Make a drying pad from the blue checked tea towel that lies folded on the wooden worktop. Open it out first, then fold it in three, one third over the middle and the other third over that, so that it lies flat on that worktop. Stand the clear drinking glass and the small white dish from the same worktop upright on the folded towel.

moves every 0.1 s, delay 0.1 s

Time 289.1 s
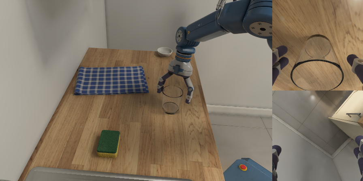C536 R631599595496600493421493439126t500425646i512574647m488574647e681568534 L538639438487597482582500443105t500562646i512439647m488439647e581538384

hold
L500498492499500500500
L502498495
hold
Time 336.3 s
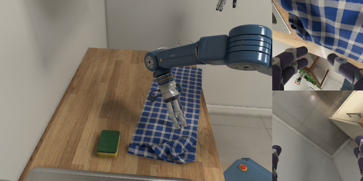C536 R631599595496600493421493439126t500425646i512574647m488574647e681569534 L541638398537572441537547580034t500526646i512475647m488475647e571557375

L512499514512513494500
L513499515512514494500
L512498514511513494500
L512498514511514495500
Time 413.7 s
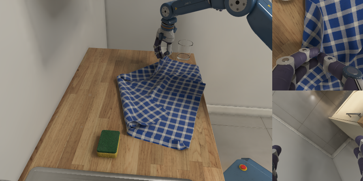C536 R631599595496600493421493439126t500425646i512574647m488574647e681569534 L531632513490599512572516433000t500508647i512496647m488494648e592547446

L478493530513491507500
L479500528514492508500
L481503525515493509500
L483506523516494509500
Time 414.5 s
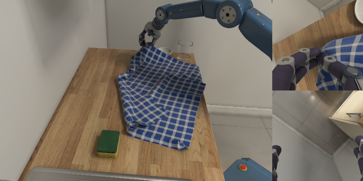C536 R631599595496600494421493439126t500425646i512574647m488574647e681569534 L511632539462582544576554465000t500508647i512496647m488495648e588561453

L492535511508490514500
L495521508507491517500
L500511503506493516500
L505512498504494513500
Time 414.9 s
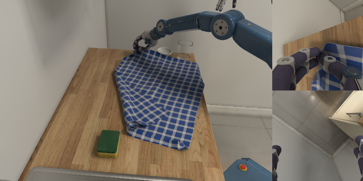C536 R631599595496600493421493439126t500425646i512574647m488574647e681569534 L503642549442566548567572482000t500508646i512496647m488495648e589575459

L505508496504494511500
L506506494503495509500
hold
L509499489501499503500
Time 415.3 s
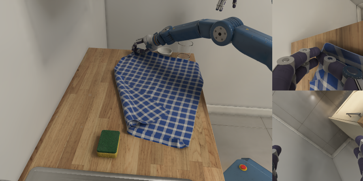C536 R631599595496600493421493439126t500425646i512574647m488574647e681569534 L501646552430555546557582490000t500508646i512496647m488495648e591582462

hold
hold
hold
hold
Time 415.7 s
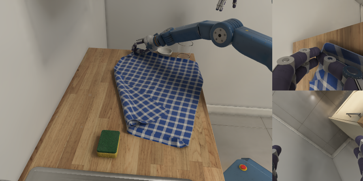C536 R631599595496600493421493439126t500425646i512574647m488574647e681569534 L501646552428553546555583491000t500508646i512496647m488495648e591583463

hold
Lt500488495i500507497m500511495
Lt500498497i500498499m500502497
Lt500511499i500485500m500488499
Lt500519499i500479500m500480499
Lt500519500i500481500m500480500
Lt500511500
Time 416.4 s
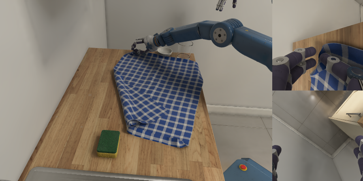C536 R631599595496600493421493439126t500425646i512574647m488574647e681569534 L501646552428553546555583491013t500516645i512485647m488486647e591583463

Lm500495500
hold
hold
hold
L510494487
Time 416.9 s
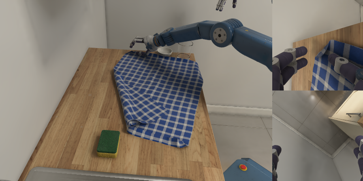C536 R631599595496600493421493439126t500425646i512574647m488574647e681569534 L501646552428553546555583491036t500527645i512474646m488474647e591583463

L510482487
L509471485499499499500
L510473476496498495500
L510483468492497490500
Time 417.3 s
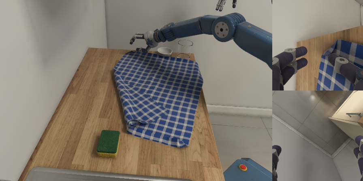C536 R631599595496600493421493439126t500425646i512574647m488574647e681569534 L501639551429555544557582490036t500527645i512474646m488474647e592577462

L510493464490497487500
L512502463490497484500
L512507463491498482500
L513511461492498480500
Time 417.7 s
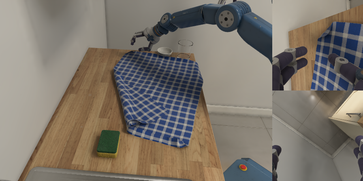C536 R631599595496600493421493439126t500425646i512574647m488574647e681569534 L503636539439571535571569484036t500527645i512474646m488474647e591565458

L513510459494499480500
L514509454495499481500
L514507448493497482500
L514505444491495484500
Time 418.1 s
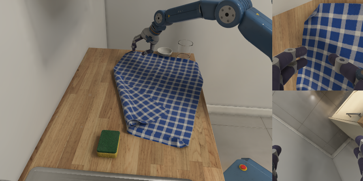C536 R631599595496600493421493439126t500425646i512574647m488574647e681569534 L506636525458586530586548482036t500527645i512474646m488474647e587558450

L514506441489495485500
L515507441487494486500
L514505440486494487500
L513503441486493488500
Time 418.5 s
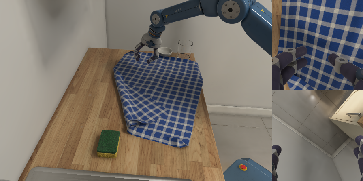C536 R631599595496600493421493439126t500425646i512574647m488574647e681569534 L511637503475596515595527483036t500527645i512474646m488474647e584550440

L511502443487493489500
L510501443487493490500
L509501442490494493500
L509500441493494496500
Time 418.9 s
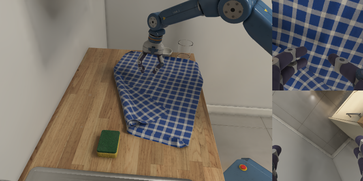C536 R631599595496600493421493439126t500425646i512574647m488574647e681569534 L516638481490599498599510488036t500527645i512474646m488474647e581546431

L510500441496494499500
L511500440497494500500
L511501439498494500500
L510501439497493499500
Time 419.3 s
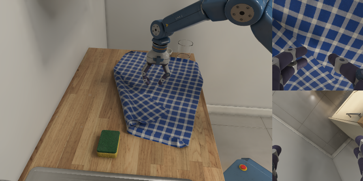C536 R631599595496600493421493439126t500425646i512574647m488574647e681569534 L521639459493600495600507495036t500527645i512474646m488474647e579540411

L510501441496493497500
L510500443495494496500
L509500450496495497500
L507499460497496499500
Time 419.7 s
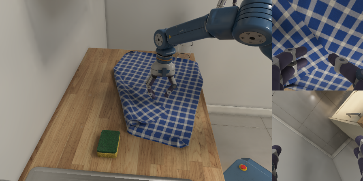C536 R631599595496600493421493439126t500425646i512574647m488574647e681569534 L525640438498600492600502502036t500527645i512474646m488474647e576544385

L504499475
L502499486498498500500
hold
hold
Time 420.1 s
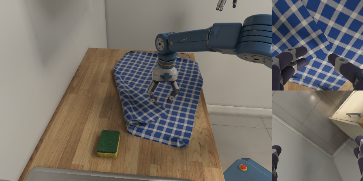C536 R631599595496600493421493439126t500425646i512574647m488574647e681569534 L526640431499600491600502504036t500527645i512474646m488474647e575551373

L502512492
L502525491
L502527491
L502520493
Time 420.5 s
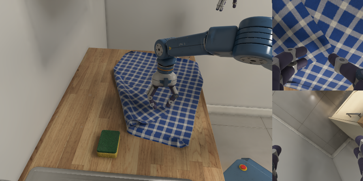C536 R631599595496600494421493439126t500425646i512574647m488574647e681569534 L526647430499599490600502505036t500527645i512474646m488474647e574552374

L503510494
hold
hold
hold
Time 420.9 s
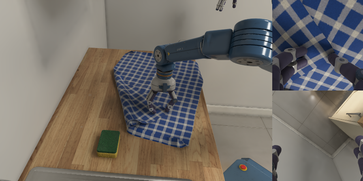C536 R631599595496600493421493439126t500425646i512574647m488574647e681569534 L526651430498599490600502505036t500527645i512474646m488474647e572554375

hold
hold
hold
Lt500495500i500504500m500506499
L503499493
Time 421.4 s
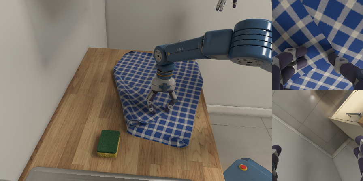C536 R631599595496600493421493439126t500425646i512574647m488574647e681569534 L526651430498599490600502504036t500527645i512474646m488474647e572554375

Lt500495500i500504500
Lt500495500i500504500m500504500
Lt500495500i500504500m500504500
Lt500495500i500504500
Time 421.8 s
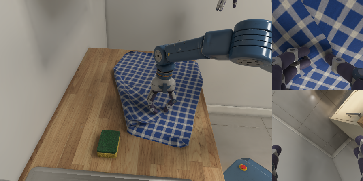C536 R631599595496600493421493439126t500425646i512574647m488574647e681569534 L526651430498599490600502504024t500521645i512478646m488481646e572554375

Lt500495500i500505500m500504500
Lt500495500m500504500
Lt500495500i500505500m500504500
Lt500495500i500505500m500504500
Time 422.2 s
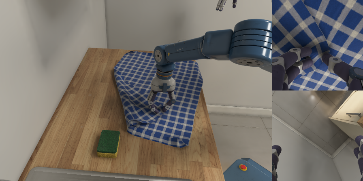C536 R631599595496600493421493439126t500425646i512574647m488574647e681569534 L526651430498599490600502505015t500516646i512482647m488485646e572554375

Lt500495500i500505500m500504500
Lt500495500i500505500m500504500
Lt500495500i500506500m500504500
Lt500495500i500506500m500504500
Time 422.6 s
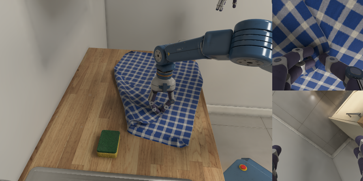C536 R631599595496600493421493439126t500425646i512574647m488574647e681569534 L526651430498599490600502505005t500510646i512486647m488489646e572554375

Lt500494499i500506499m500505500
L504500494499500500500t500494499i500507499m500505500
Lt500494499i500507499m500505500
L503500493t500495500i500502499m500505500
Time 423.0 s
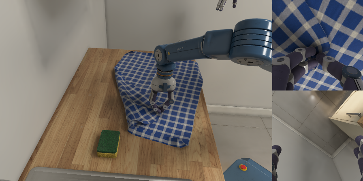C536 R632599595496600493421493439126t500425646i512574647m488574647e681569534 L526651430498599490600503504000t500506646i512489647m488494647e573554375

Lt500499499m500505500
Lt500495498i500506498m500503499
Lt500491496i500509498m500506497
Lt500488494i500511496m500508495
Lm500507496
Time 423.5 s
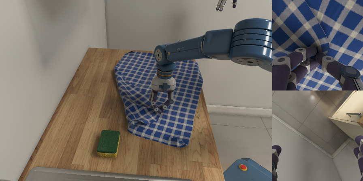C536 R631599595496600493421493439126t500425646i512574647m488574647e681569534 L526651430498599490600503504000t500505646i512490647m488497647e573554375

hold
hold
Li500506498
L504497494
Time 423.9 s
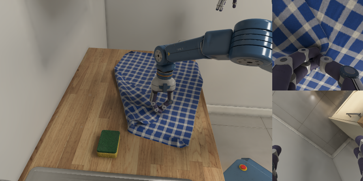C536 R631599595496600493421493439126t500425646i512574647m488574647e681569534 L526651430498599489600503504000t500501644i512496645m488498646e572554375

Lt500493497
hold
hold
hold
hold
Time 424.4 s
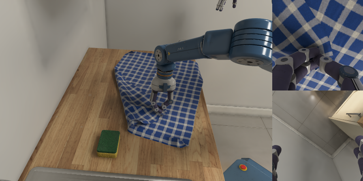C536 R631599595496600493421493439126t500425646i512574647m488574647e681569534 L526651430498599489600503504000t500500644i512496646m488498646e573554375

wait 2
L502496493
L498486493
L495478493
L497482493
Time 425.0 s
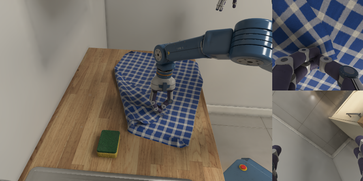C536 R631599595496600493421493439126t500425646i512574647m488574647e681569534 L525649430498599489600503504000t500500644i512496646m488498646e573554375

hold
hold
L503499494t500504501i500498501m500499501
Lt500505501m500498501
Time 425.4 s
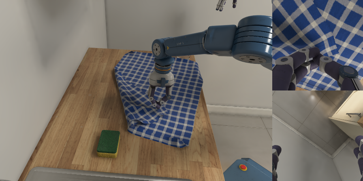C536 R631599595496600493421493439126t500425646i512574647m488574647e681569534 L523645430498599489600503504000t500500644i512496646m488498646e574552375

hold
Lt500502500m500499500
Li500499500
Lt500501500m500499500
Li500500499
Lt500501500
L507497494t500503500i500499500m500497500
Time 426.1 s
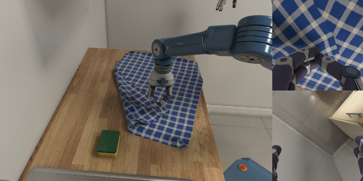C536 R631599595496600493421493439126t500425646i512574647m488574647e681569534 L523645430498599489600503504000t500503644i512495646m488497646e574552375

L512495494t500512501i500491501m500488501
L516493494t500521502i500484502m500479502
L517492494t500521501i500483501m500479501
L514494494500499499500t500513500m500487500
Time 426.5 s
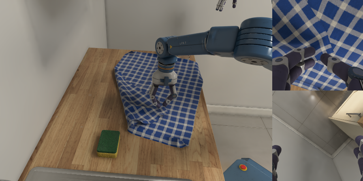C536 R631599595496600493421493439126t500425646i512574647m488574647e681569534 L527643430498599489600503504016t500518645i512485647m488484647e574552373

hold
Lt500501500
L503499493
hold
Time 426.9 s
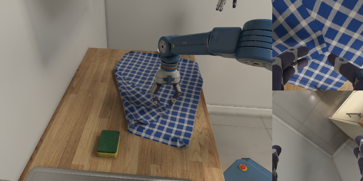C536 R631599595496600493421493439126t500425646i512574647m488574647e681569534 L529643430498599490600503505033t500526645i512476647m488475647e575553371

L504498493
Lt500499500m500501500
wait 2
L503500493500496500500
L502501492500492500500
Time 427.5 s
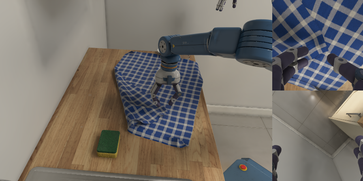C536 R631599595496600493421493439126t500425646i512574647m488574647e681569534 L529642430498599490600503505032t500525645i512476647m488476647e575553371

L501502492499488500500
L501502492499485500500
L501502492499483500500
L501503491500483500500
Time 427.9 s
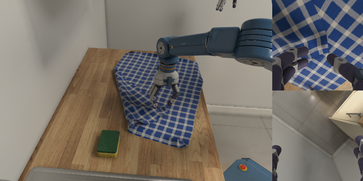C536 R631599595496600493421493439126t500425646i512574647m488574647e681569534 L528644430499599489597503523032t500525645i512476647m488476647e575553372

L500503491500482500500
L500503491500482501500
L501503492499482501500
L501503492499483500500
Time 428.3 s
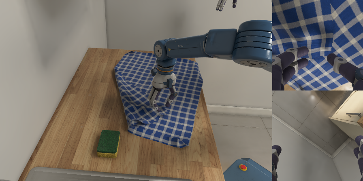C536 R631599595496600493421493439126t500425646i512574647m488574647e681569534 L527646429501599489588504546032t500525645i512476647m488476647e574554372

L501502492499483500500
L501502491500483501500
L501502491500485501500
L501503492500487500500
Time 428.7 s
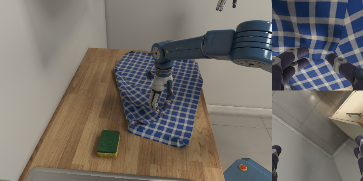C536 R631599595496600493421493439126t500425646i512574647m488574647e681569534 L526648428503599489575505566032t500525645i512476647m488476647e573554373

L502506493499491500500
L503508493499494500500
L503505493
L503501493500498500500
